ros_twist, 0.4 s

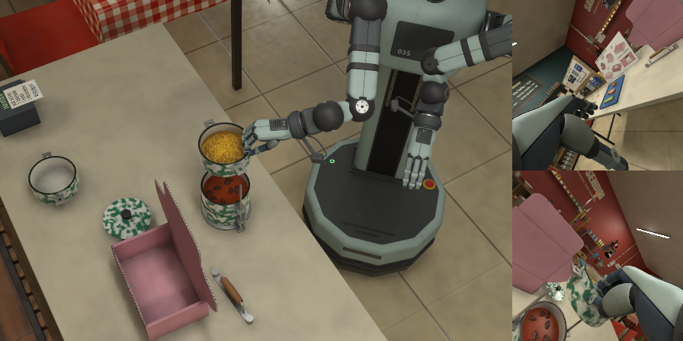R 585 -332 268, 18 -47 -86, 27 -82 50, 0, tips 14 36 103, 18 48 105, 3 43 104, -10 46 101. L 494 36 202, 37 1 -93, -93 0 -37, 81, tips 13 10 103, 18 -89 104, 3 -89 105, -11 -90 102. Base. Camera 1514 -81 1574, -55 -14 -82, -27 96 2

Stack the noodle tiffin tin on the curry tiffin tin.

right_twist: {linear: {x: 0.007, y: -0.003, z: -0.116}, angular: {x: -0.04, y: -0.03, z: 0.07}}
right_gripper: {position: 0.000}
right_thumb: {thumb_x: -0.001, thumb_y: -0.003, thumb_z: 0.000}
right_index: {index_x: 0.000, index_y: 0.000, index_z: 0.000}
right_middle: {middle_x: 0.000, middle_y: 0.000, middle_z: 0.000}
right_ring: {ring_x: 0.000, ring_y: 0.000, ring_z: 0.000}
left_twist: {linear: {x: 0.001, y: 0.000, z: 0.000}, angular: {x: 0.00, y: 0.00, z: 0.00}}
left_gripper: {position: 0.081}
left_thumb: {thumb_x: 0.000, thumb_y: 0.000, thumb_z: 0.000}
left_index: {index_x: 0.000, index_y: 0.000, index_z: 0.000}
left_middle: {middle_x: 0.000, middle_y: 0.000, middle_z: 0.000}
left_ring: {ring_x: 0.000, ring_y: 0.000, ring_z: 0.000}
cmd_vel: {linear: {x: 0.000, y: 0.000}, angular: {z: 0.000}}
